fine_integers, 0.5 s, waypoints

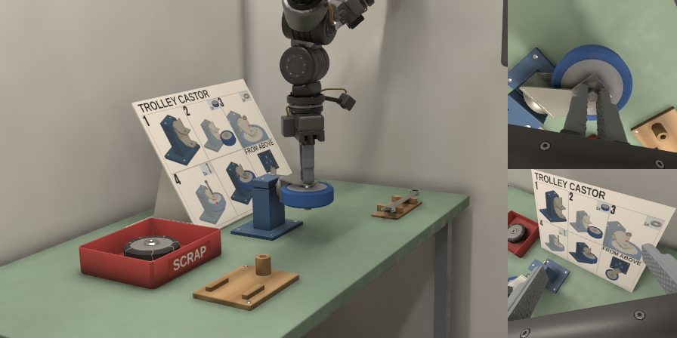R 604 -263 369, 66 40 -63, 54 -84 5, 110. L 503 13 131, 0 0 -100, -55 84 0, 12. Base. Camera -53 1321 472, 44 -87 -22, -89 -45 -4
60405,-26262,36880,-25525,-7899,-12292,11000,50330,1290,13079,9012,-30077,2,1179,0,0,0

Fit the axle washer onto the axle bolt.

60352,-26203,36917,-25523,-7907,-12316,11000,50306,1351,13062,9093,-30058,-7,2328,-34,1,2
